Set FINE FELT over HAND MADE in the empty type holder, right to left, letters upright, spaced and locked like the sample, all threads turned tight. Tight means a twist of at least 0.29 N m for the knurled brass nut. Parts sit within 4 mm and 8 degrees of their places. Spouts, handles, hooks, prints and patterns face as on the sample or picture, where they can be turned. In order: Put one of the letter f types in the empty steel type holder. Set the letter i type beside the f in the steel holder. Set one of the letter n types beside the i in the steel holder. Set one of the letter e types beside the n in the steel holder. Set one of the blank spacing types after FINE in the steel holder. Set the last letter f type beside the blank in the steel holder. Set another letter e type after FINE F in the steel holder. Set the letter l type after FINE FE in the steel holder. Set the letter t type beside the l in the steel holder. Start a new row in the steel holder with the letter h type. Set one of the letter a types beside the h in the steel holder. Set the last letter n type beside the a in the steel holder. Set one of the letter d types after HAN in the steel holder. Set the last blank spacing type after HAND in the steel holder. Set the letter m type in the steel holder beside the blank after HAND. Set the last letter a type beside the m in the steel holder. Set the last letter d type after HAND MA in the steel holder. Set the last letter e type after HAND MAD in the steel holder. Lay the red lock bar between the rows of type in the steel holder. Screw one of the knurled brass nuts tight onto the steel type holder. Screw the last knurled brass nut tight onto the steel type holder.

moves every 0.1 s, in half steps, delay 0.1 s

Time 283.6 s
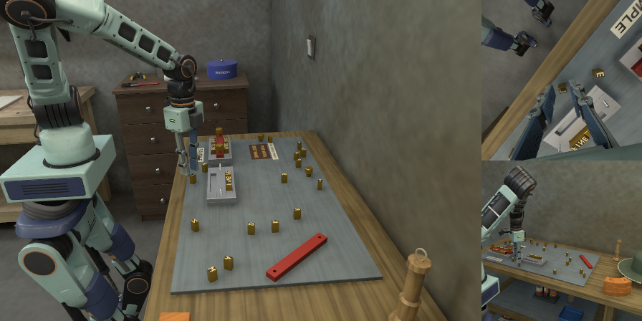C526 R459613474499600500553500585028e405498421

R500518500
R500512500
R500506500
hold
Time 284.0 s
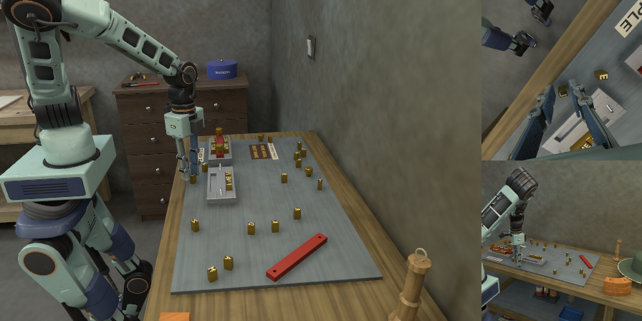C526 R459617474499600500553500585028e408499421

hold
R500500500500500500481
hold
hold
hold
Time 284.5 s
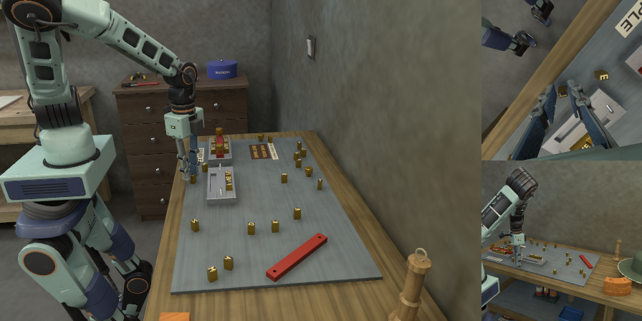C526 R459617474499600500553500585018e408499421

hold
hold
R502498501500502500500
R508484501500508500500
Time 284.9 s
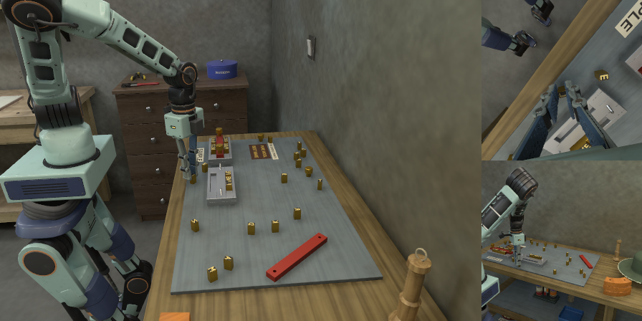C526 R459617474499600500553500585015e408499421

R519466501500518500500
R544446502500544500500
R569436505500568500500
R586444509499584502500
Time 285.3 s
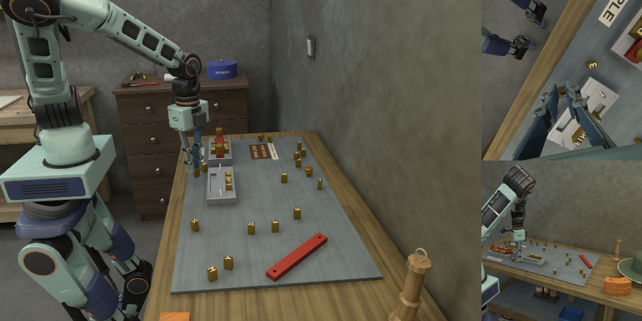C526 R464610474500600501568500574015e407497424

R591464509500588500500e546492548
R576494508499574497500e547504533
R554516504499554497500
R531524503499530497500
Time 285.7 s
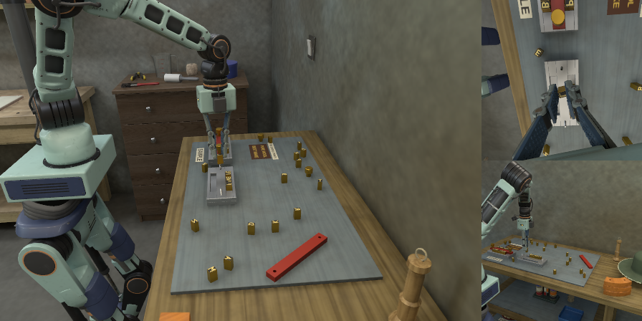C526 R483603476499600500599501516015e418496434

R510520502501510498500
R500510500
R498502499500500500500
hold
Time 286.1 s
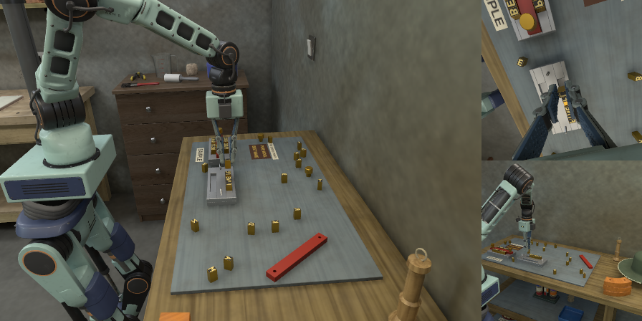C526 R486606476499600501600501507015e420497434

R500500500
R500502500
R501514498
R501524498
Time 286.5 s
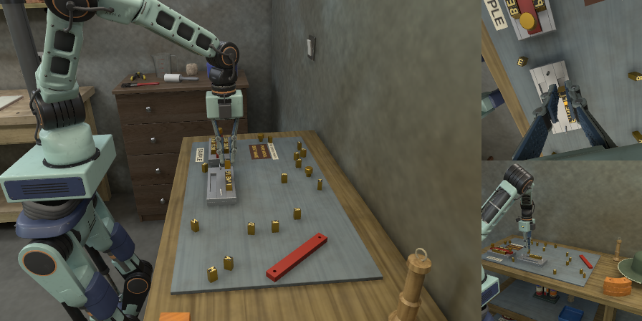C526 R486607476499600500600501507015e420497434

R500526500
R498522499
R499518497
R501514496
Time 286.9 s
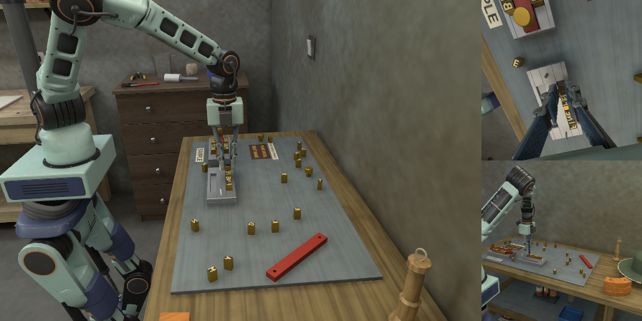C526 R486612476499600500600501507015e423499434

R501512496
R501508498
R501504498
hold
